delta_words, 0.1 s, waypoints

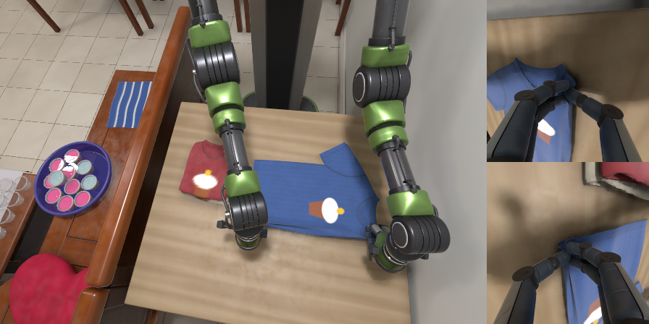R -37 774 121, 5 93 35, 14 -35 92, 0, tips 0 -5 141, 12 6 144, -12 6 144. L 295 773 71, 5 93 36, -18 36 -92, 0, tips 0 5 141, 12 -7 144, -12 -6 144. Camera 1559, -8 92 38, 100 9 0

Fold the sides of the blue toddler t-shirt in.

R down 1 near 2 tipaway 0t500518490i500486493m500484492 L left 1 down 1 near 2 ccw 1t500483490i500516492m500515493
